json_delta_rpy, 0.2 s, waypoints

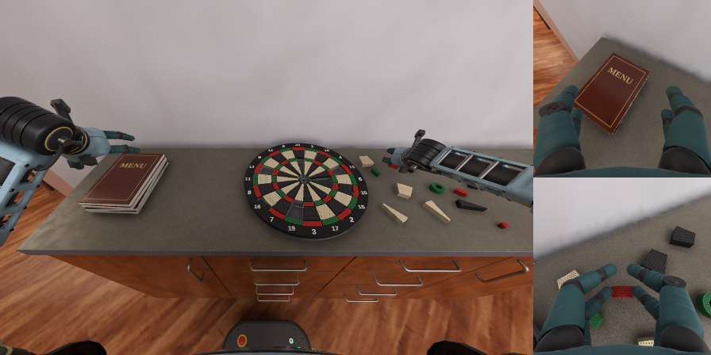R 650 -505 66, 67 -34 -66, -46 -89 0, 12, tips 19 -15 129, 19 14 129, -19 22 131, -19 -22 131. L 510 434 218, 61 35 -71, 50 -87 0, 112, tips 19 66 131, 19 -66 131, -19 -66 131, -19 66 131. Base. Head 0 47. Camera 133 -1 522, 68 0 -73, 0 -100 0

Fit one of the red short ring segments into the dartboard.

{"right": {"position": {"x": 14.2, "y": 99.7, "z": 23.6}, "rotation": {"roll": 0.0, "pitch": 0.0, "yaw": 4.5}, "grip": 0.10, "thumb": {"thumb_x": 0.0, "thumb_y": -0.6, "thumb_z": 0.1}, "index": {"index_x": 0.0, "index_y": -0.7, "index_z": 0.5}, "middle": {"middle_x": 0.0, "middle_y": -9.3, "middle_z": -2.5}, "ring": {"ring_x": 0.0, "ring_y": 9.2, "ring_z": -2.5}}, "left": {"position": {"x": 0.0, "y": 0.7, "z": -0.4}}, "base": {"forward": 0.0, "left": 0.4, "turn_left": 0.0}, "head": {"pan": -0.6, "tilt": 0.0}}
